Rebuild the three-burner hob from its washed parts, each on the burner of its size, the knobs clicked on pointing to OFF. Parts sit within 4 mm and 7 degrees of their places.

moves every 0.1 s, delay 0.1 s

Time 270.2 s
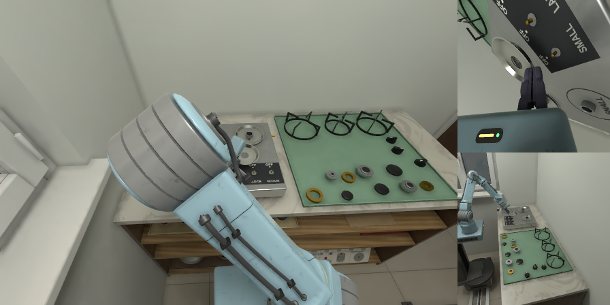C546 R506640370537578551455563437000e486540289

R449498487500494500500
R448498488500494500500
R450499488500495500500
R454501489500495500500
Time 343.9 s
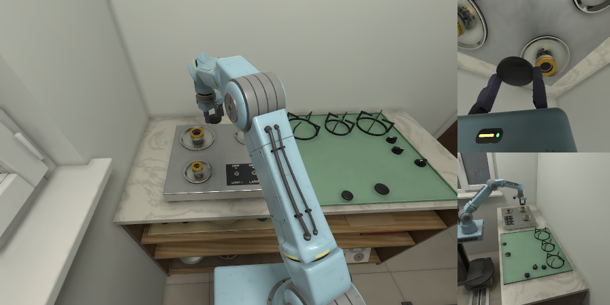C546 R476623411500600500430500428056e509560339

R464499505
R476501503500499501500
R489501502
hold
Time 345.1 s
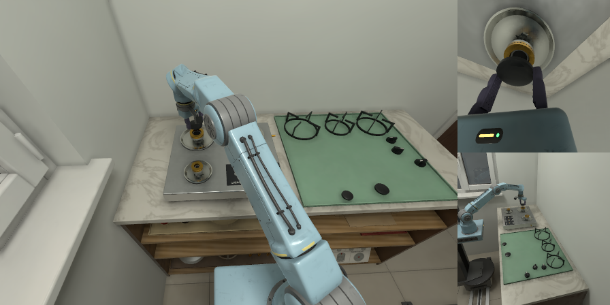C546 R462635412500600500433500426056e502571343

R500519500
R500513500
hold
R500501500
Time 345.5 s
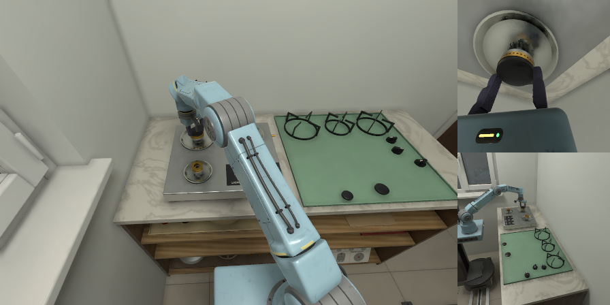C546 R462643412499600500433500426056e501573344

hold
hold
R500500500500500499512
hold
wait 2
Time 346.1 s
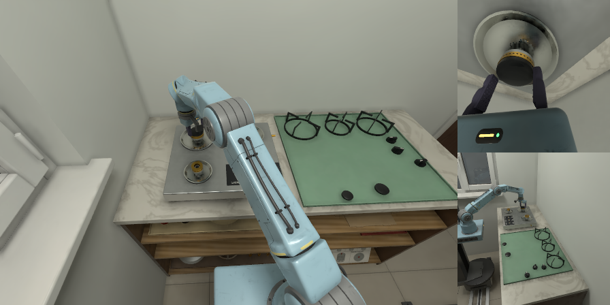C546 R462643412500600500433500426069e501573344

R500497499
R499492499
R505488496
R518487492500501500500
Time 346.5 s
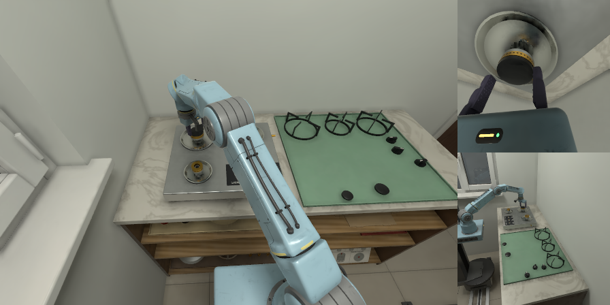C546 R461641412500600500433500426069e501572344

R533489487500504501482
R544493483500506500500
R550498480500507500500
R552501479500508500500
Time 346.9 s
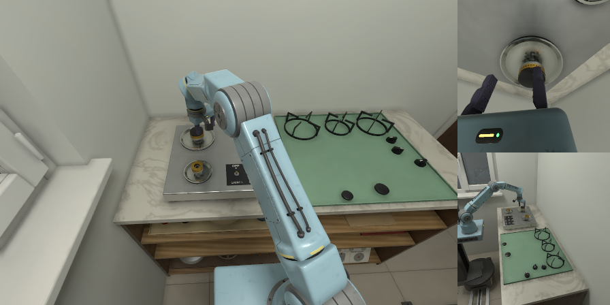C546 R474637407500600500429500429061e509559339

R553502479500508500500
R552503480499508500500
R551504480499509500500
R551505480500509499500
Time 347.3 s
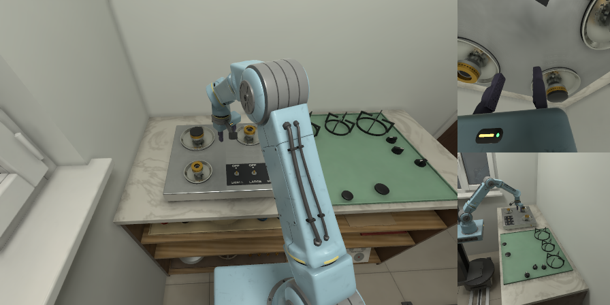C546 R497638398499600500421500439051e522546332

R552505479500508499500
R552506480500508500500
R551507480500509500500
R550507480500509500500
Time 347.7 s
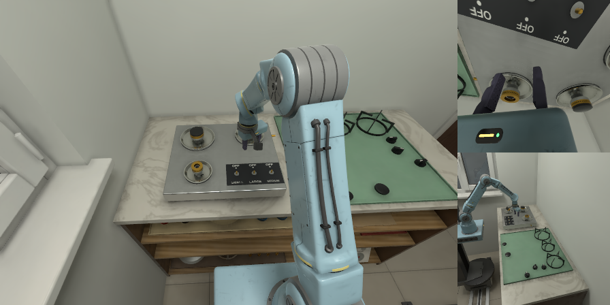C546 R520641389500600500414500450051e532539326

R552507480500508500500
R551507480499508500500
R551507479499509500500
R551508480500509500500
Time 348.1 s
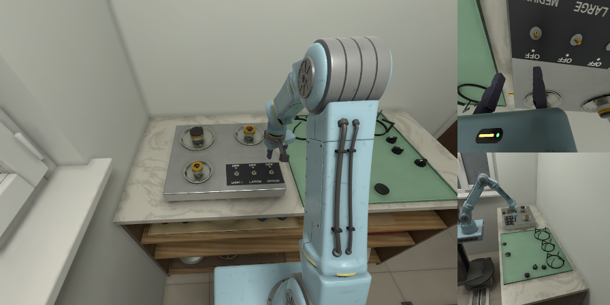C546 R543644380500600500408500462051e542535322

R552508480500509499500
R551509480500508499500
R550509480500508500500
R551510480500508500500e523503499
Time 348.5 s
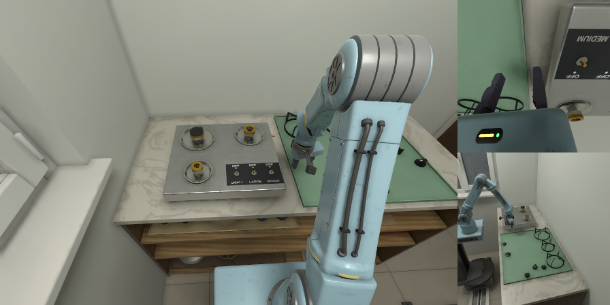C546 R566648371500600500403500474051e553534320

R551510480500508500500
R550510480500508500500
R550511481500508500500
R548512482500507500500
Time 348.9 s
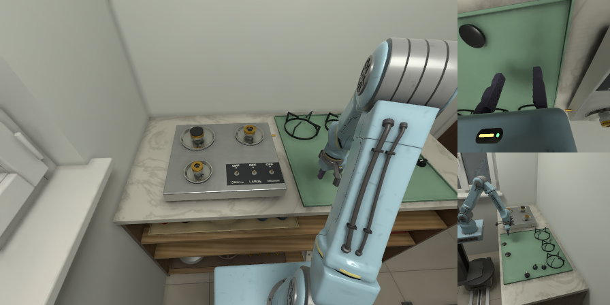C546 R588652362500600500401500486051e565536320

R539511484500505500500
R528510488500503499500
R516507494
R507503498
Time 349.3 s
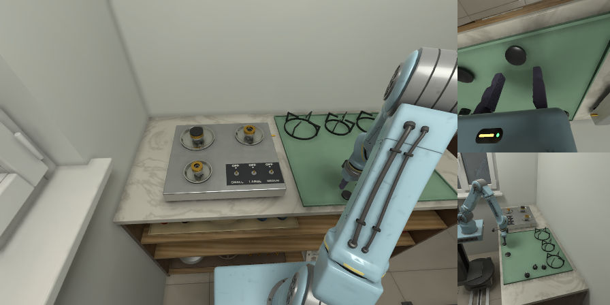C546 R606657355500600500400500495051e577539320

R501501500500500500500
hold
R500500500
R500502499
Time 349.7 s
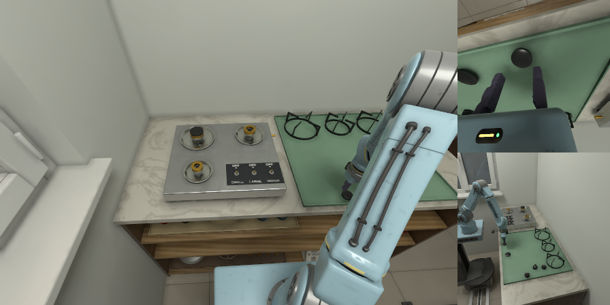C546 R607658355500600500400500495051e577540320

R499508498
R499515498
R500518499
R500517500
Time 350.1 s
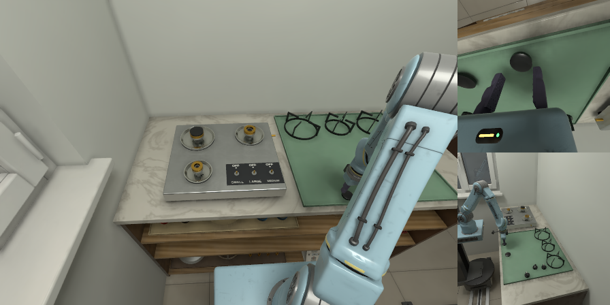C546 R607661354500600500400500495051e579541321

R499513500
R500508500500500500460
R501504500500500500460
R502501500500500500460
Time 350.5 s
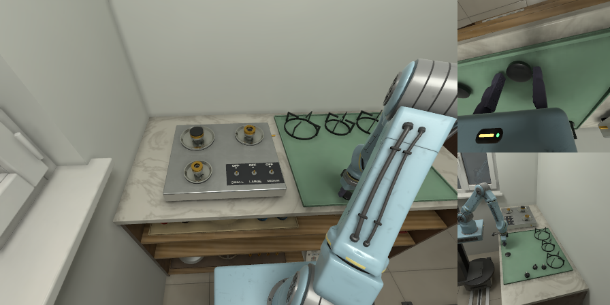C546 R607667354500600500400500495048e581545325

R501499500500500500461
hold
hold
R500500500
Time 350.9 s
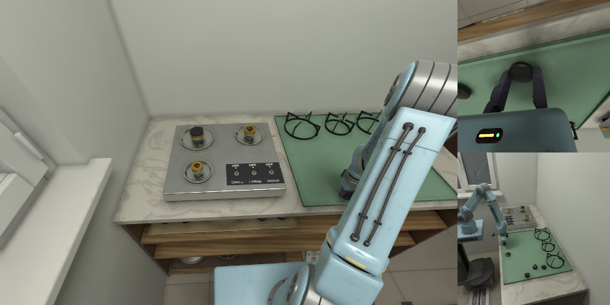C546 R608667354500600500400500495038e581545325

hold
hold
R500494500
R498488500
R489482501
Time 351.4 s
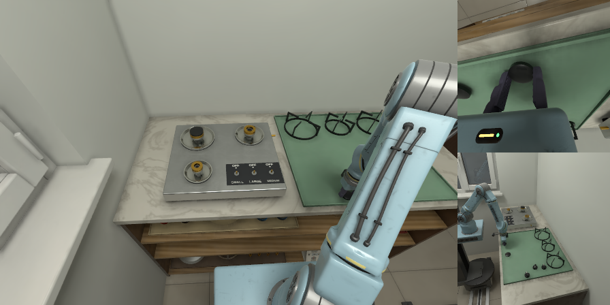C546 R608665354500600500400500495038e580543323

R477478503
R463477505
R454479506
R449481506
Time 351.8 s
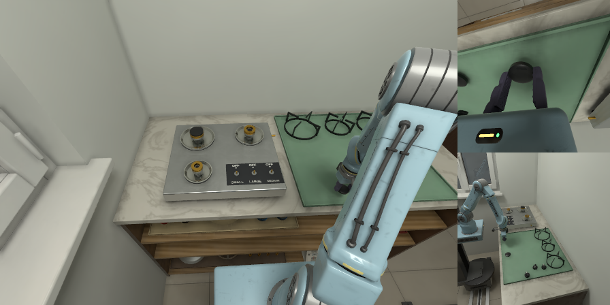C546 R598657356500600500400500495038e572538320

R447482506
R447484506
R447485506
R447486506
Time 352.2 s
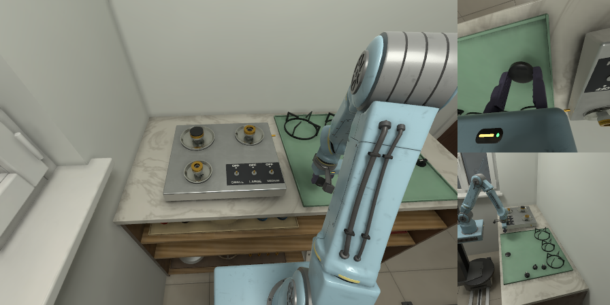C546 R575650358500600500400500495038e556532316

R446486506
R446487507500500500500
R446487507
R446488507
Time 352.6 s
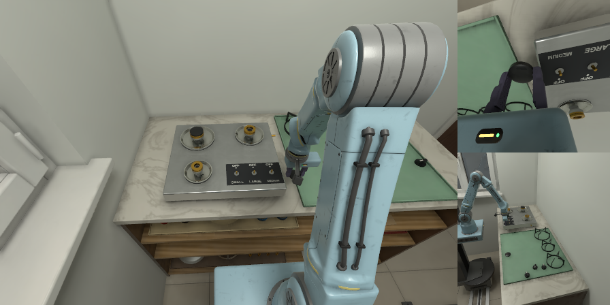C546 R548643361500600500400500495038e540528310

R446488507
R446489507
R445489507
R445489506500500500500
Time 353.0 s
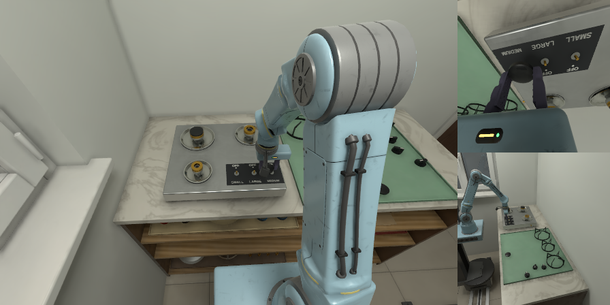C546 R527638364500600500400500495038e533528308

R446489507
R447490507e474506501
R446491507
R445492506
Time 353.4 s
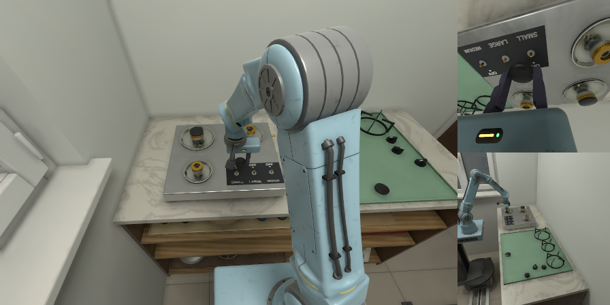C546 R503633367500600500400500495038e522530307

R446492507
R447493507500500500500
R451495506
R462498504
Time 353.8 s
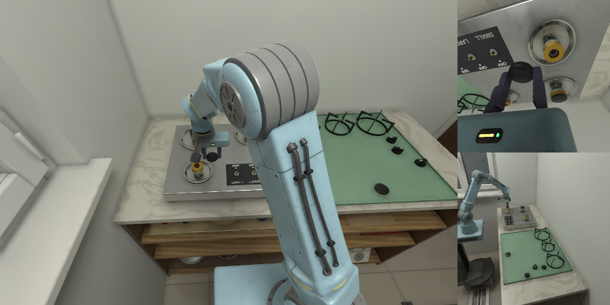C546 R479630369500600500400500495038e511534309

R475501503
R488501502
hold
hold
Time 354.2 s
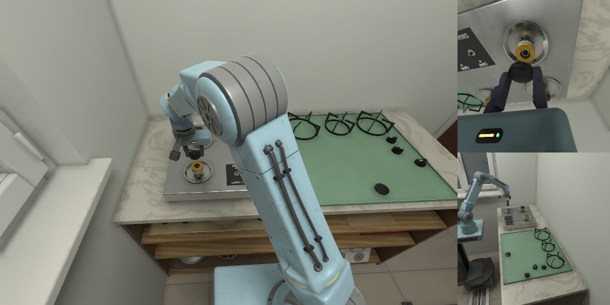C546 R467630371500600500400500495038e505538311

hold
R500509500
R500519501
R500526501
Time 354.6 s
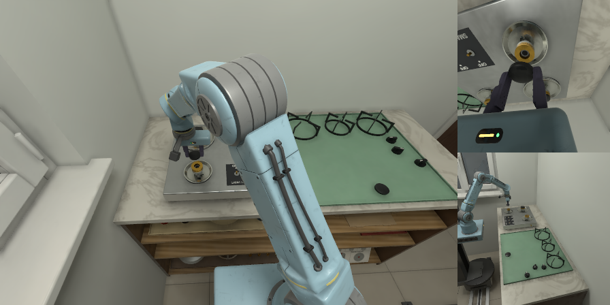C546 R467632371500600500400500495038e504540313

R500528500
R500522500
R500514500
R501506500
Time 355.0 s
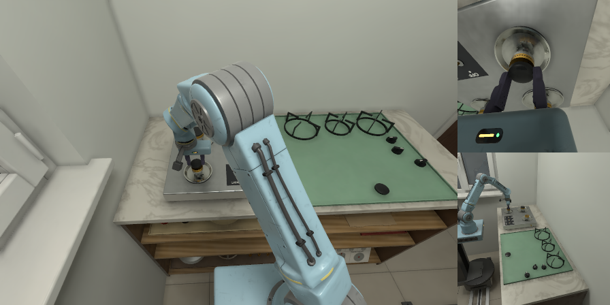C546 R467642371500600500400500495038e502543316

hold
hold
hold
R500501500500500500512
hold
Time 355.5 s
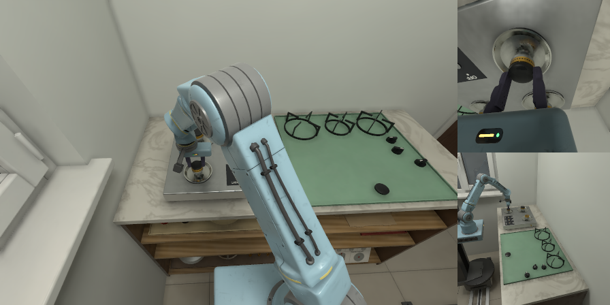C546 R467644371500600500400500495038e501543316

hold
hold
R499497500
R498492500
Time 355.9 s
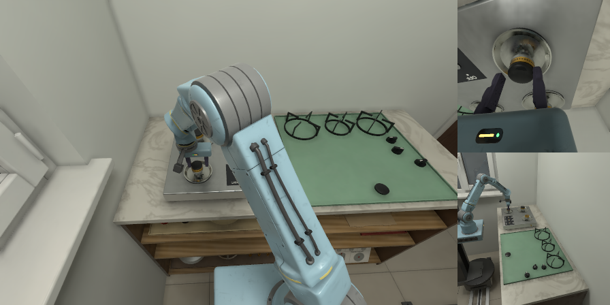C546 R467644371500600500400500495050e501543316

R505488500
R519487499
R534489498500500500509
R546493498
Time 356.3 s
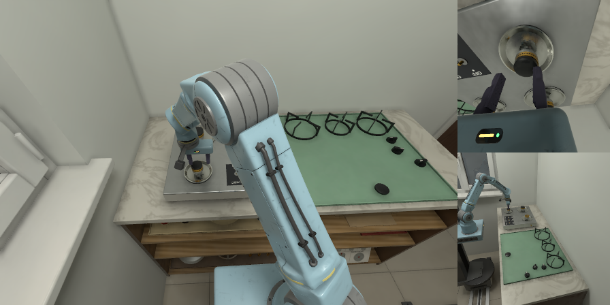C546 R472639371500600500400500495050e507539314

R552497497
R553500497
R554501497
R553502497
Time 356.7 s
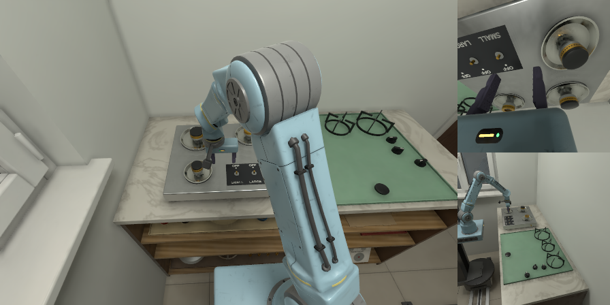C546 R495638370500600500400500495059e519533312

R553503497
R554504496
R554504497
R554504497
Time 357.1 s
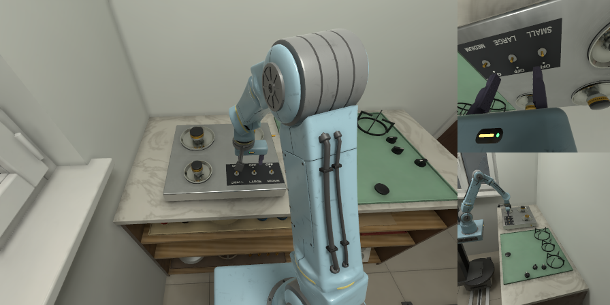C546 R516639368500600500400500495059e527531312

R553505497
R553505497
R553505497
R554506497
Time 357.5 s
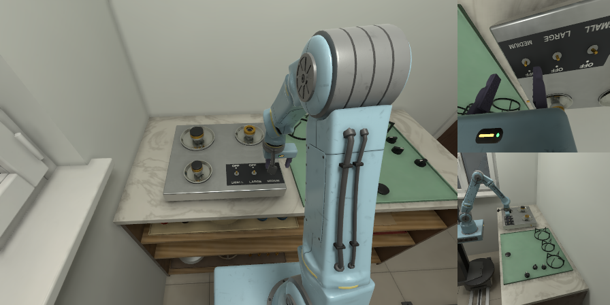C546 R539641367500600500400500495059e538530313

R554507497
R553506497
R553506497
R553507497
